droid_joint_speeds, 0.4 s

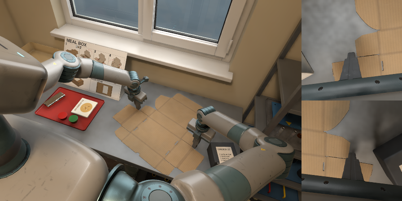R joints 67 42 -101 82 75 -63 65, 619 -315 12, 0 0 -100, -33 -94 0, 0. L joints 75 9 -115 54 85 -49 34, 747 63 15, 18 -6 -98, -33 -94 0, 0. Torso joints 857. Base. Camera -12 -248 968, 65 20 -73, 35 -94 5

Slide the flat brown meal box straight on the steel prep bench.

[0.01, -0.10, -0.01, -0.03, -0.01, -0.02, -0.19, 1.00, 0.07, 0.20, -0.10, 0.37, -0.02, -0.06, 0.43, 1.00, 0.001, 0.000, 0.000, 0.000]
